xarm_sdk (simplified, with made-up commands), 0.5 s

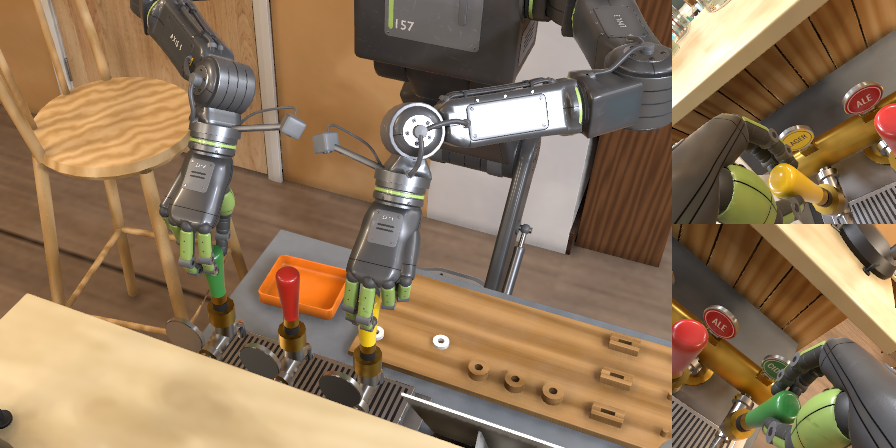R 628 -107 248, 0 -1 -100, 100 8 0, 21, tips 17 30 123, 23 65 125, 5 67 125, -10 41 57, -21 41 51. L 627 113 245, 0 -1 -100, -100 -8 0, 21, tips 16 -29 124, 25 -66 125, 6 -64 124, -10 -41 57, -21 -41 51. Base. Camera 1284 384 985, -69 -33 -65, -42 91 -2
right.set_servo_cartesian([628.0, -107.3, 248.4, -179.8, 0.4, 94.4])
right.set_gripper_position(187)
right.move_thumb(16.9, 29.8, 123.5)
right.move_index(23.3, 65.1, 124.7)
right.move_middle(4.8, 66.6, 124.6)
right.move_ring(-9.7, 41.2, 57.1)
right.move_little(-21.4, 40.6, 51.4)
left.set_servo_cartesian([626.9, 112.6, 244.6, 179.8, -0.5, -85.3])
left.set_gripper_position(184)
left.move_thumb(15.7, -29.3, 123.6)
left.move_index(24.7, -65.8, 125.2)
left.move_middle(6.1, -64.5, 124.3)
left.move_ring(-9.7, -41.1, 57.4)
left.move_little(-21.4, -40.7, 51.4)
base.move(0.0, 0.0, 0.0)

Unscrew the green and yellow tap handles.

right.set_servo_cartesian([627.8, -108.3, 249.2, -179.8, 0.0, 142.0])
right.set_gripper_position(56)
right.move_thumb(13.9, 55.6, 112.6)
right.move_index(21.5, 51.8, 119.9)
right.move_middle(5.8, 53.0, 119.4)
right.move_ring(-10.5, 41.7, 56.7)
right.move_little(-21.2, 41.0, 51.1)
left.set_servo_cartesian([627.6, 111.6, 245.9, 179.9, -0.2, -37.4])
left.set_gripper_position(47)
left.move_thumb(21.0, -57.9, 112.0)
left.move_index(21.7, -50.2, 120.0)
left.move_middle(5.8, -53.0, 119.3)
left.move_ring(-10.4, -41.7, 56.8)
left.move_little(-21.2, -41.1, 51.1)
